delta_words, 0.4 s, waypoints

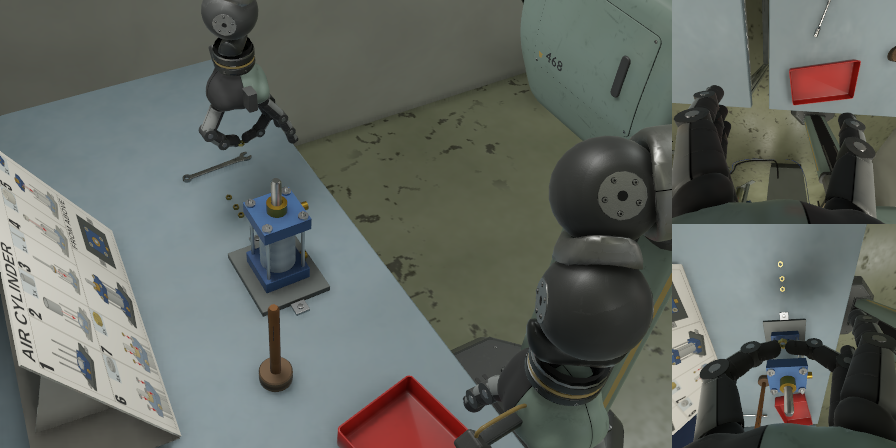R -120 806 949, 2 100 0, 86 -2 50, 4, tips 0 -13 129, 23 77 145, 0 9 131, -23 78 145. L 193 656 337, 0 100 0, -47 0 88, 126, tips 0 76 145, 23 -74 147, 0 -74 147, -23 -74 147. Base. Camera 996, 3 72 69, 100 -4 0

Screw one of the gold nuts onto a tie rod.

R right 16 up 35 near 50 ccw 1 close 4t500504497i500500500m500492495r500500500 L right 0 tipaway 0 B500500500
